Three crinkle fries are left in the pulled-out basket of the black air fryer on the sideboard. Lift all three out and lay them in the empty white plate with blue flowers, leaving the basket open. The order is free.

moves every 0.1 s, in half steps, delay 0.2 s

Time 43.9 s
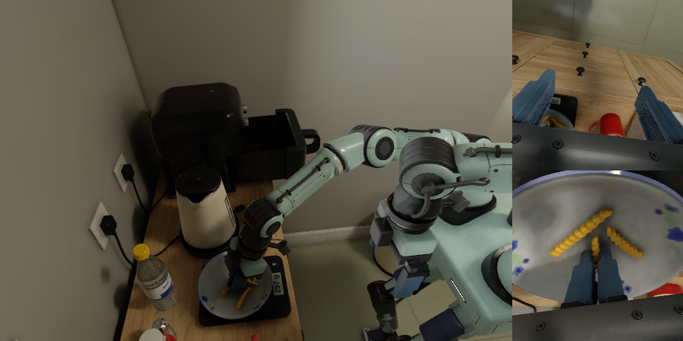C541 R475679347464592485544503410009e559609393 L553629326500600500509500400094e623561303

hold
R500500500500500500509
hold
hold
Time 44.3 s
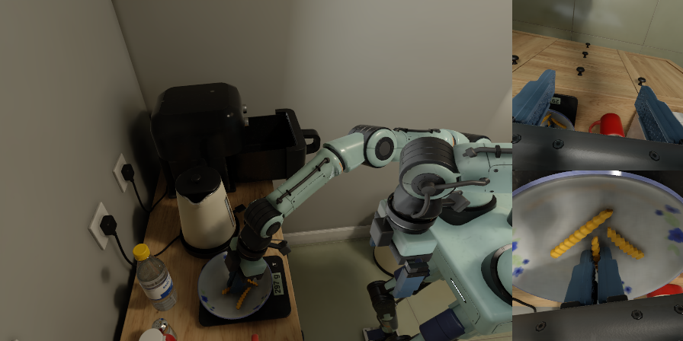C541 R475679347464592485544503410018e559609393 L553629326500600500509500400094e623561303

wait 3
R502482501
R504462501
R515436506e512456520
R528422511
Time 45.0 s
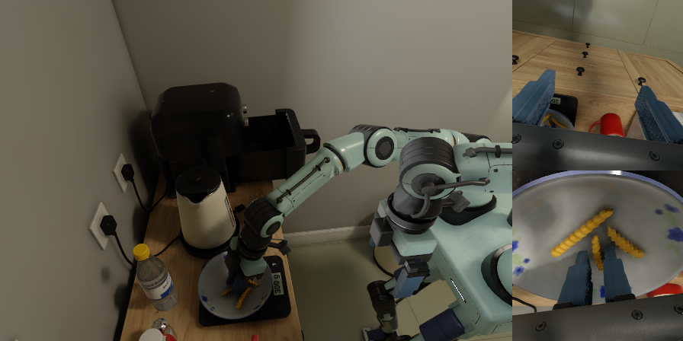C541 R475677347464592485544503410018e560608393 L552629326500600500509500400094e623561303

R546410520
R560406527500500500540
R573408532500500500540
R580412537500500500540
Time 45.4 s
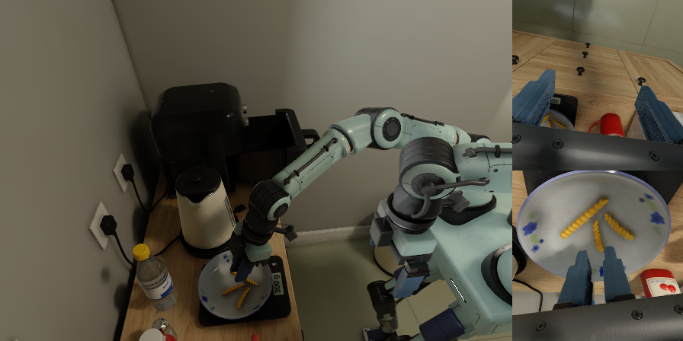C541 R482664349464592485544503410035e564595399 L552629326500600500509500400094e623561303

R579422534500500500536
R573430532
R562444528
R550454521
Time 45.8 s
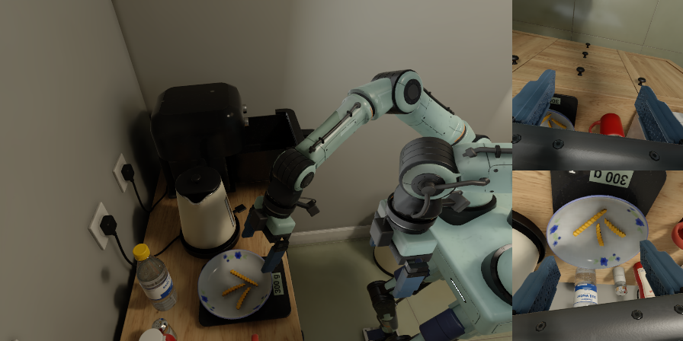C541 R494650355463592485544503410094e574580408 L553629326500600500509500400094e623561303

R533472515
R516484508501500498500
hold
hold
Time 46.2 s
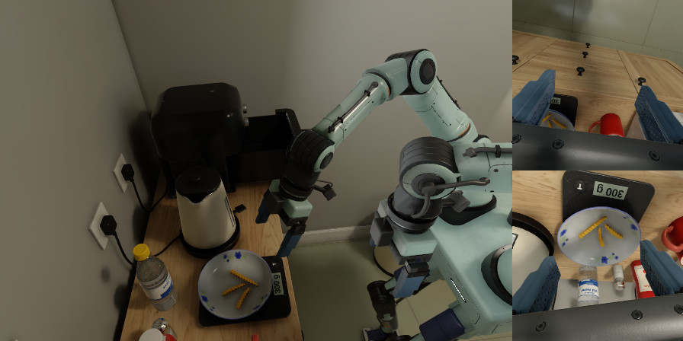C541 R500644358463592485544503410094e579574412 L553629326500600500509500400094e623561303

hold
hold
hold
hold
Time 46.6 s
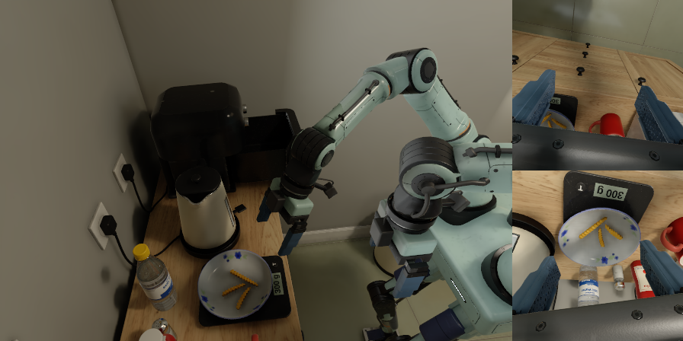C541 R501644358464592485544503410094e579574412 L553629326500600500509500400094e623561303

hold
hold
hold
hold
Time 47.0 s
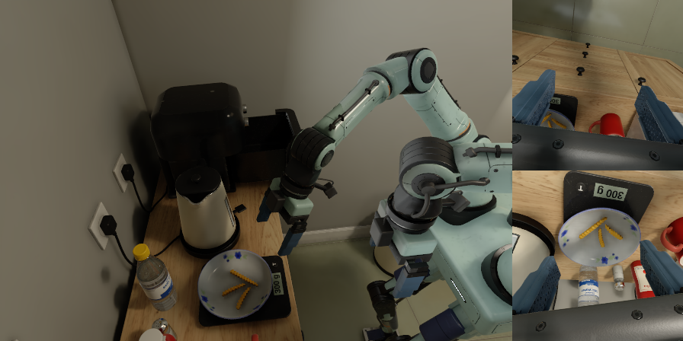C541 R500644358464592485544503410094e579575412 L553629326500600500509500400094e623561303

hold
hold
hold
hold
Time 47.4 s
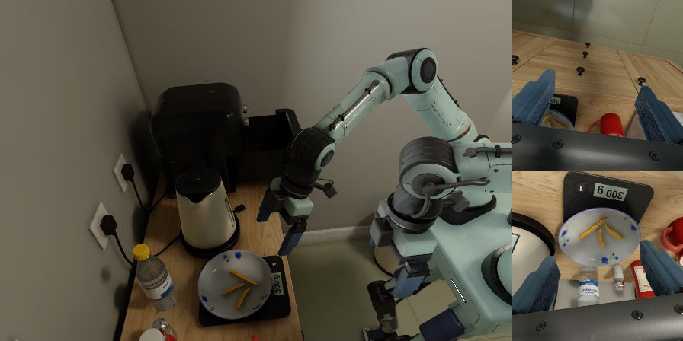C541 R500644358464592485544503410094e579575412 L553629326500600500509500400094e623561303

done
